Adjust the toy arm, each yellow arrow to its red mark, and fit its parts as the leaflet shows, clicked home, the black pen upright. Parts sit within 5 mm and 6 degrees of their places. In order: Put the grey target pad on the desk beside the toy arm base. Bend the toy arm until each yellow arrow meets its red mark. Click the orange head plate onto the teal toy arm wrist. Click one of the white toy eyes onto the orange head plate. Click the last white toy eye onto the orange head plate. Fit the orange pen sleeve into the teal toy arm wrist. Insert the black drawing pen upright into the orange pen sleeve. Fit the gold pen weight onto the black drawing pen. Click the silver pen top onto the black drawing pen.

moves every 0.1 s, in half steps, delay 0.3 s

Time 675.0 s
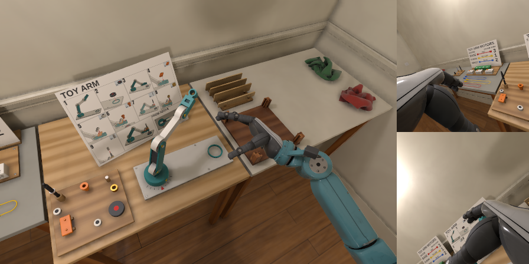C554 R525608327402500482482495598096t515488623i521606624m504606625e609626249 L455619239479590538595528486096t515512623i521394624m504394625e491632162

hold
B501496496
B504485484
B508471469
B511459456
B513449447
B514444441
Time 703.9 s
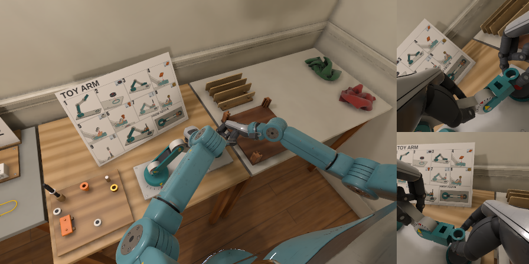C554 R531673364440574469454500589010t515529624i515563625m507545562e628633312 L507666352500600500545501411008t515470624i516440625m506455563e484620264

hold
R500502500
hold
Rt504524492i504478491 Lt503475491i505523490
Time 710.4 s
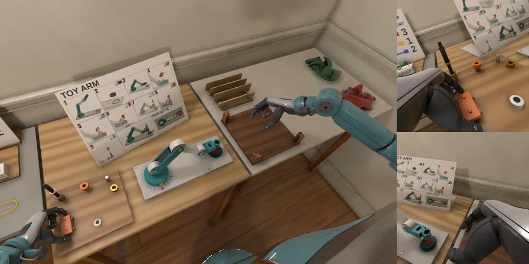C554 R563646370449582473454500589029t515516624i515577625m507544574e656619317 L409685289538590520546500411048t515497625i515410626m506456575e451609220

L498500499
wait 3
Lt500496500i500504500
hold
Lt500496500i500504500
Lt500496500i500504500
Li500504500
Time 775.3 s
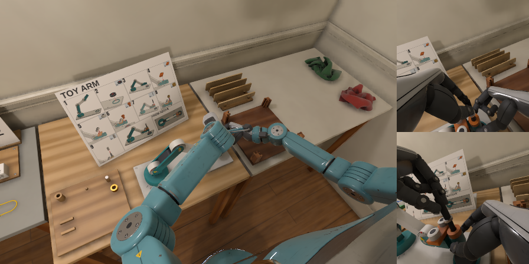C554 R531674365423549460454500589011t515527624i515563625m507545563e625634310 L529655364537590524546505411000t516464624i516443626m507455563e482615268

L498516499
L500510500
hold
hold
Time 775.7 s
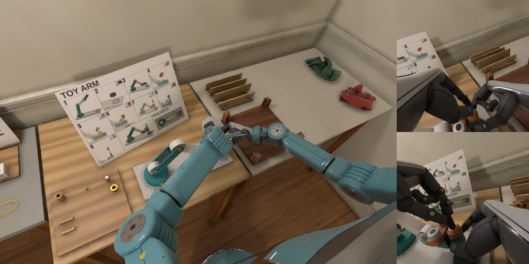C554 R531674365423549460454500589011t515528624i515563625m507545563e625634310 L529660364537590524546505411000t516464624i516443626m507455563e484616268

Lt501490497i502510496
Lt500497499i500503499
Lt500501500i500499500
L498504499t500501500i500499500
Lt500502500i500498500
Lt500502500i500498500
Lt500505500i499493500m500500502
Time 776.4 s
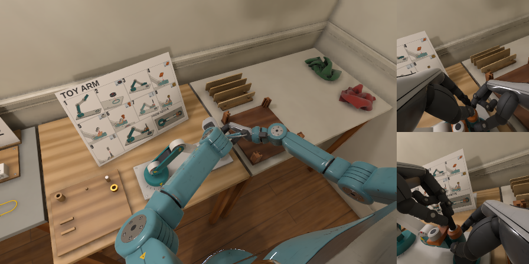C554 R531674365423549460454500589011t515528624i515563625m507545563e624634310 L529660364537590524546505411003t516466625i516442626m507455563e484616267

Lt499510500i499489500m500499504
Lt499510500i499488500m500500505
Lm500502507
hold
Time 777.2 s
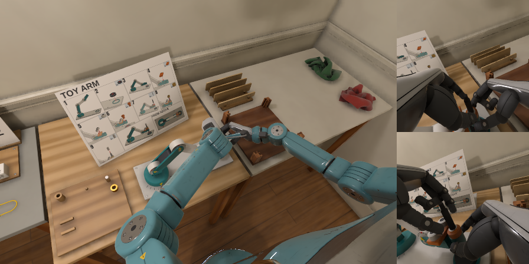C554 R531674365423549460454500589011t515528624i515563625m507545563e625634310 L529660364537590524546505411022t515478625i515427626m506456571e484616267

L493484496m500500502
L487470486
L485468462500494500500
L489476434500490500500
L493492411498486499500e465524445
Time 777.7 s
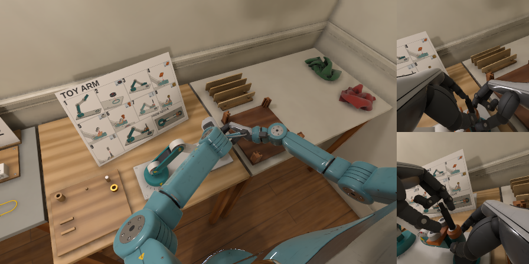C554 R531674365423549459454500589011t515528624i515563625m507545563e625634310 L528658363537590524546505411022t515478625i515427626m506457573e483616267

L496508399498482499500e471528435
L486518395498480499500e475530426
L471522398498478499500e474526421
L449526408498478499500e466516418
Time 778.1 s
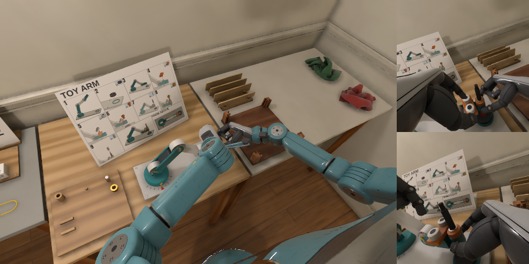C554 R531674365423549459454500589011t515528624i515563625m507545563e625634310 L526655349535590527553505415022t515478625i515427626m506457574e476619259

L432526422498478499500e462506418
L418526434497480501500e459494423
Rt503514496 L410526444496480500500e458484428
L405526453498480499500e459478431
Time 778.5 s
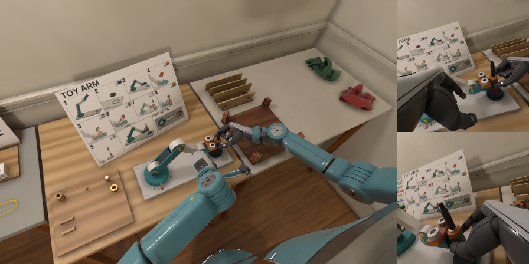C554 R531674365423549459454500589011t515528624i515563625m507545563e625634310 L518659329531590532565504424022t515478625i515427626m506457574e470624243

L405526457498480499500e464474434
L403524461498480499500e468472440
L400522466498480499500e470468448
L397522475498480499500e473470459
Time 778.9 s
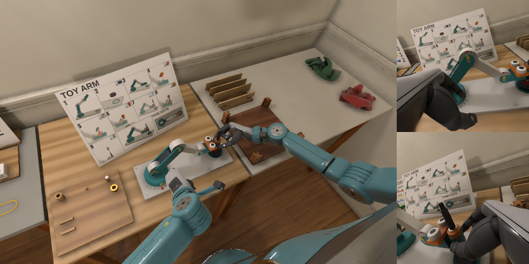C554 R531674365423549460454500589011t516528624i515563625m507545563e625634310 L496665317526590535577502436022t515478625i515427626m506457574e460620224

L394520483500480500500e477472468
L395520491500480500500e482476478
L395518498498480499500e485478489
L395514507498480499500
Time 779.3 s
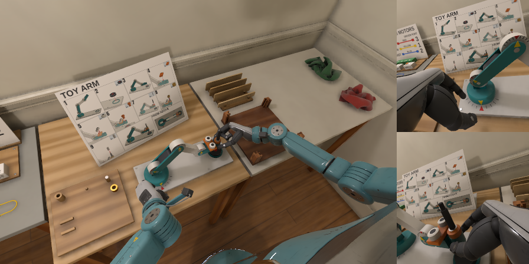C554 R531674365423549460454500589011t516528624i515563625m507545563e625634310 L475669311522590538585501448022t515478625i515427626m506457574e454613215

L395512514499480502500
L402512518499482502500
L413510519500484500500
L434508515500488500500
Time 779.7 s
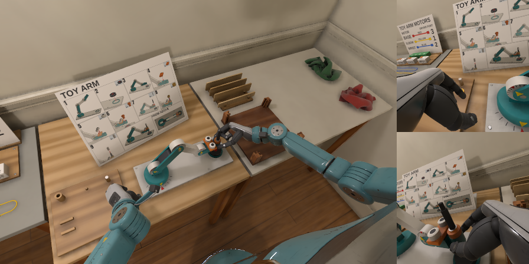C554 R531674365423549460454500589011t516528624i515563625m507545563e625634310 L452673312517590540592500460022t515478625i515427626m506457574e452610214

L455504511500492500500
L476502505
L492500502500498500500
hold
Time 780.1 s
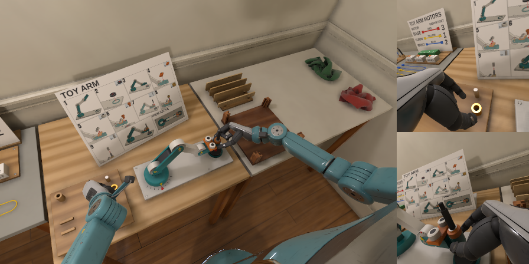C554 R531674365423549460454500589011t516528624i515563625m507545563e625634310 L438674316514590541595500469022t515478625i515427626m506457574e452610218

hold
hold
L502512504
L504526509
L507538516e512516523
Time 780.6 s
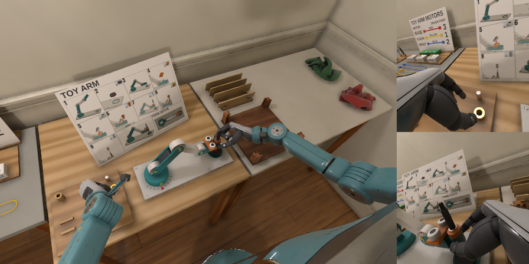C554 R531674365423549460454500589011t516528624i515563625m507545563e625634310 L437674316513590541595500469022t515478625i515427626m506457574e452610218

L508542518
L507536516
L504528509
L501516505
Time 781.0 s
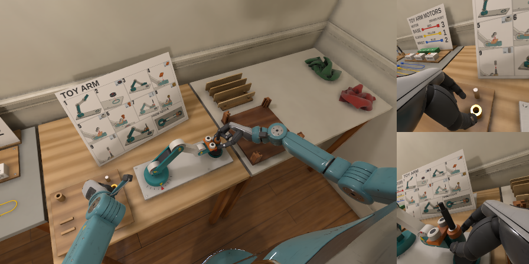C554 R531674365423549460454500589011t516528624i515563625m507545563e625634310 L438679318514590541595499469022t515478625i515427626m506457574e453612221

hold
hold
hold
Lt500494500i500506500
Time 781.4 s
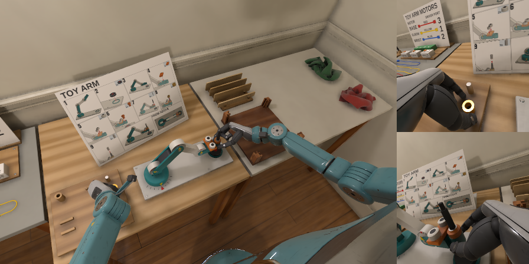C554 R531674365423549460454500589011t516528624i515563625m507545563e625634310 L439685320514590541595500469022t515478625i515427626m506457574e456615225

hold
Li500506500
Lt500495500i500507500
Lt500495500i500506500
Lt500495500i500507500
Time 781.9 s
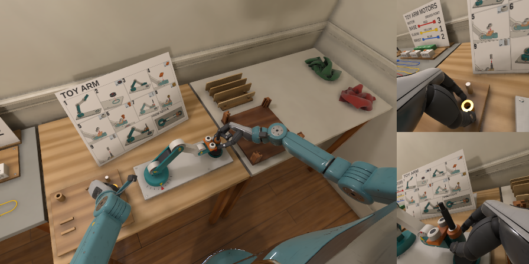C554 R531674365423549460454500589011t516528624i515563625m507545563e625634310 L439685320513590541595500469015t515474625i515432626m506457574e456615225

Lt501497499i501505499
Lt501492498i502509497m500500498
Lt501487496i502513495m500500497
Lt501486496m500500497
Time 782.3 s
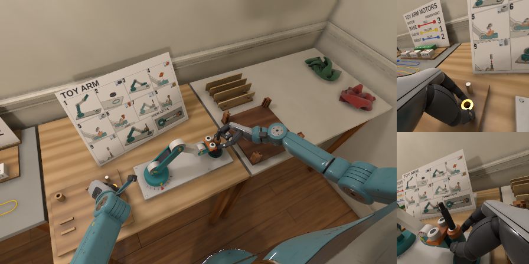C554 R531674365423549460454500589011t516528624i515563625m507545563e625634310 L438685320513590541595500469010t515471625i515437626m506457574e456615225

L500494500t501485496i502514496m500500497
L500482500m500500497
L498472499m500500497
L500470500m500500497
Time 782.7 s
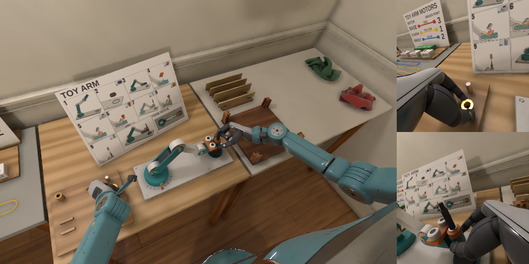C554 R531674365423549460454500589011t516528624i515563625m507545563e625634310 L439685320513590541595500469009t515470625i515438625m506456571e456615225

L500478500
Lm500500497
hold
Lm500500497
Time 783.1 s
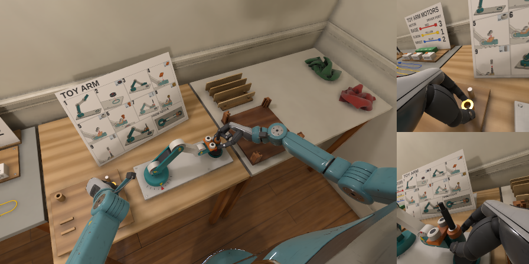C554 R531674365423549460454500589011t516528624i515563625m507545563e625634310 L438680320513590541595500469009t515471625i516438626m506456567e454613223

hold
L503496499
L508484498500502500500m500499499
L519474495500504500500
L546480485500508500500
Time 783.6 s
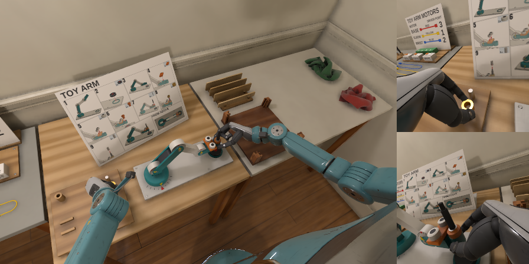C554 R531674365423549460454500589011t516528624i515563625m507545563e625634310 L439679320513590541595500469009t515471625i516438626m506456564e454613223

L575492474500514500500
L596498470500518500500e501502473
L602498471500518500500e503504479
Rt501513497 L604492479500520500500
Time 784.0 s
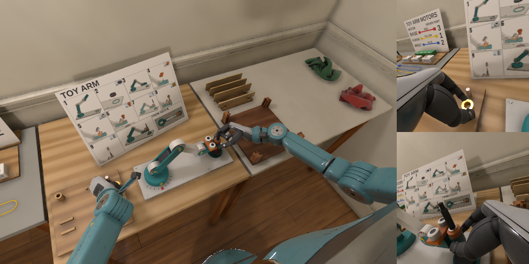C554 R531674365423549460454500589011t516528624i515563625m507545563e625634310 L448675317516590540593500464009t515471625i516438626m506455563e453612219

L608486488498520499500
L606476503498520499500
L603470513500522500500
L599462524500522500500e515516538
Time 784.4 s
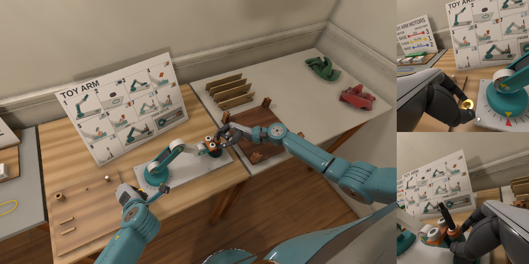C554 R531674365423549460454500589011t515527624i515563625m507545563e625634310 L470673312521590537587500451009t515471625i516438626m506455563e455614216

L596456534500520500500e516514553
L592454541501520498500e520514562
L588452543499520497500
L587450545498520499500
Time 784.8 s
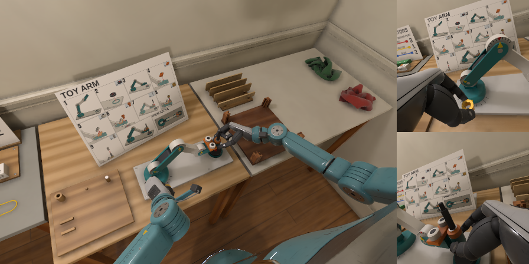C554 R531674365423549460454500589011t515527624i515563625m507545563e625634310 L488667316525591534580500440009t515471625i516438626m506455563e458618220

L586450547500520500500
L582452554500520500500e535500580
L577452563500520500500e536490585
L567456575500520500500e535484587
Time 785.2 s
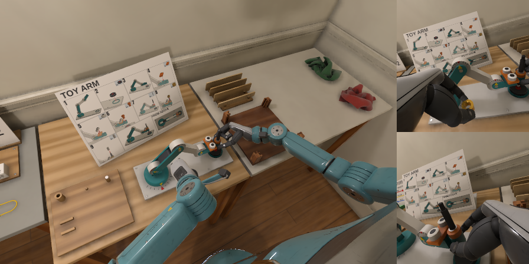C554 R531674365423549460454500589011t515527624i515563625m507545563e625634310 L510656326531591530570500428009t515470625i516438626m506455563e465621238

L557464586501520498500e537478584
L539472596501520498500
L527478603501520498500
L517490599502518501500
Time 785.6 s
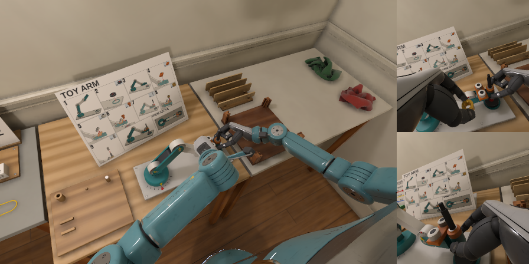C554 R531674365423549460454500589011t515527624i515563625m507545563e625634310 L523648339534591525560500420009t515470625i516438626m506455563e471619252

L509500588503516499500
L503516555
L499526522
L498524503502500501500
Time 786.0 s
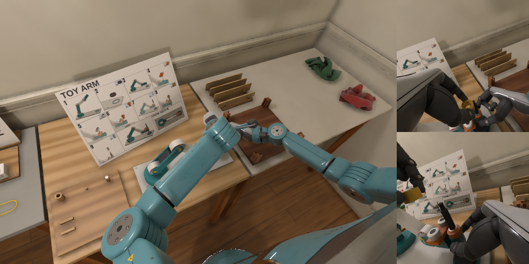C554 R531674365423549460454500589012t515527624i515563625m507545563e625634310 L529645361538591519547500412009t515470625i516438626m506455563e480612270

L498512499
L500504500
hold
hold
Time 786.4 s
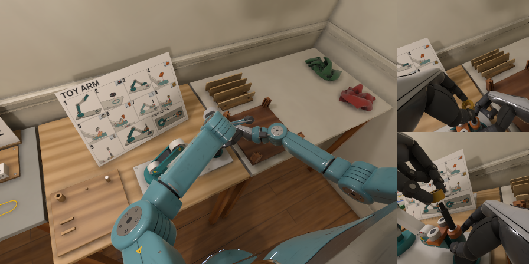C554 R531674365423549460454500589011t515527624i515563625m507545563e625634310 L529648364538591520545500411009t515470625i516438626m506455563e482612271

hold
L500506500502500501500
L500512500503500502500
L500518500
L500520500e501502498
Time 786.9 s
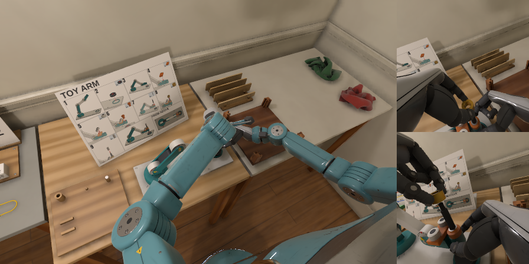C554 R531674365423549460454500589011t515527624i515563625m507545563e625634310 L529649364538590520546501411009t515470625i516438626m506455563e483612270

L500520500
L498518499
L500512500
hold
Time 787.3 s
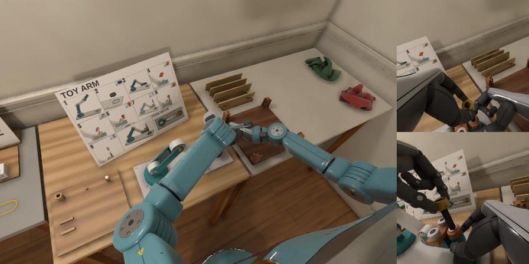C554 R531674365423549460454500589011t515527624i515563625m507545563e625634310 L529653364537590521545502411009t515470625i516438626m506455563e483613270

hold
hold
L500514500
L500528500
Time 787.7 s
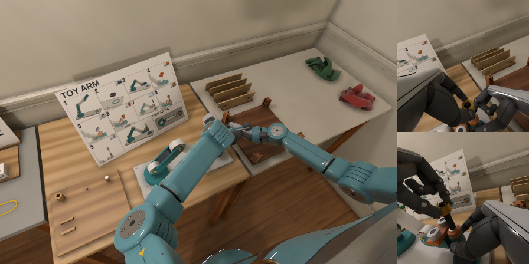C554 R531674365423549459454500589011t515527624i515563625m507545563e625634310 L529655364537590521545502411009t515471625i516438626m506455563e483614269

L500536500
L500534500
L501530498
L500520500
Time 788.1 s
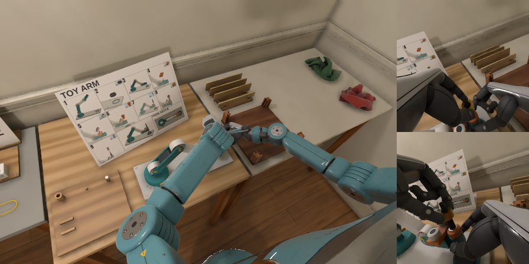C554 R531674365423549460454500589011t515527624i515563625m507545563e625634310 L529658364537590521545502411009t515471625i516438626m506455563e484615269

L500508500
hold
hold
L500502500
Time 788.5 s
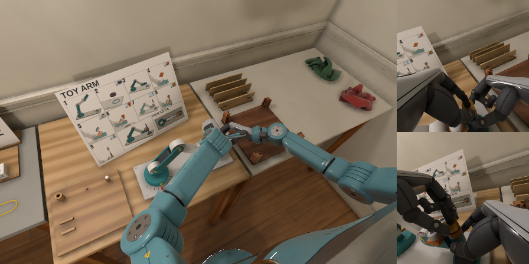C554 R531674365423549460454500589011t515528624i515563625m507545563e625634310 L529664364537590521545502411009t515471625i516438626m506455563e486617268

hold
Lt501493498i501507498
Lt499500500i500501500
Lt500501500i500499500
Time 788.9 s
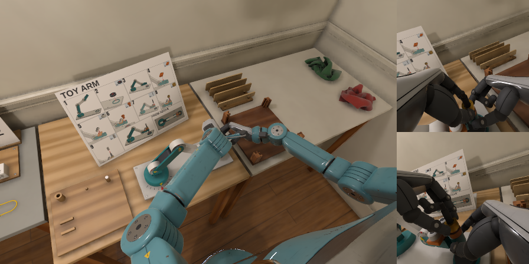C554 R531674365423549460454500589011t515528624i515563625m507545563e625634310 L529664364537590521545502411009t516471625i516438626m506455563e486617268

Lt500501500i500498500
Lt500502500i500498500
Rt503514496 Lt500503500i500497500
Lt500507500i500492500m500502503
Lt500505499i500493499m500502505
Lt500502499i500496499m500501508
hold
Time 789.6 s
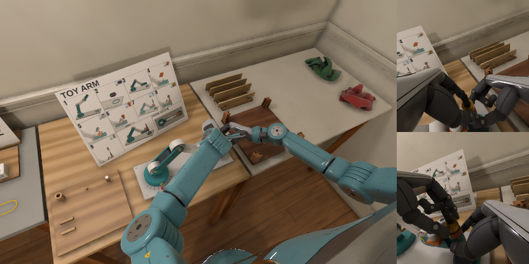C554 R531674365423549459454500589011t515528624i515563625m507545563e625634310 L529664364537590521546502411015t515475625i516434626m506455563e486617268

L497490498m500499505
L490476494m500499503
L485466478500498500500
L485464450500496500500e457502471
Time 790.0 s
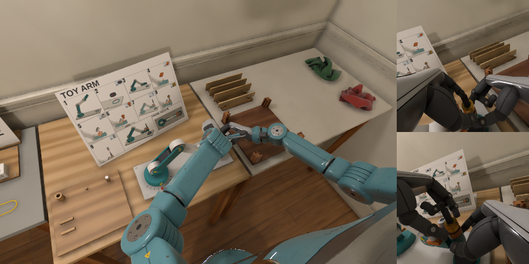C554 R531674365423549460454500589011t516528624i515563625m507545563e625634310 L529664364537590521545502411020t515478624i516429625m506457571e486617268

L489474422500496500500m500500501e452512452
L496492403498494499500e457522438
L491504396498492499500e461524427
L479510396498492499500e460520422
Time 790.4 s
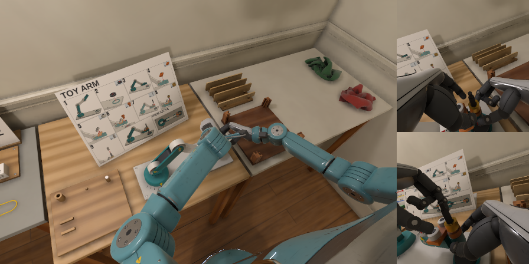C554 R531674365423549459454500589011t516528624i515563625m507545563e625634310 L526657357536590522547503412021t515478624i516428625m506456573e478618262

L461514404498492499500e455512417
L441518413498492499500e450502414
L424522427500492500500e447488415
L415524440500492500500e450478418
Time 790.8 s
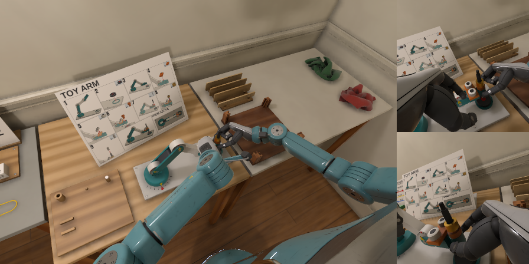C554 R531674365423549459454500589011t516528624i515563625m507545563e625634310 L524657339536590524551502414021t515478624i516428625m506456574e472621250

L410524448498492499500e454470423
L407524454498492499500e457464430
L404524459498492499500
L400522466499492502500
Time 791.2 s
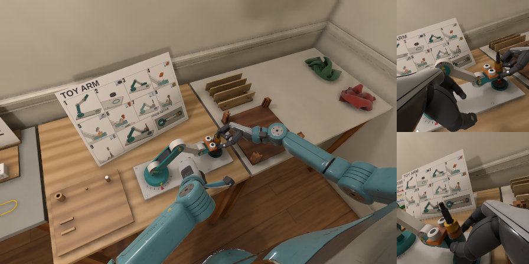C554 R531674365423549460454500589011t516528624i515563625m507545563e625634310 L507662322534590526557502418021t515478624i516428625m506456574e459618228

L398520474499492502500
L394518483500492500500
L394518492500492500500
L392514503500492500500
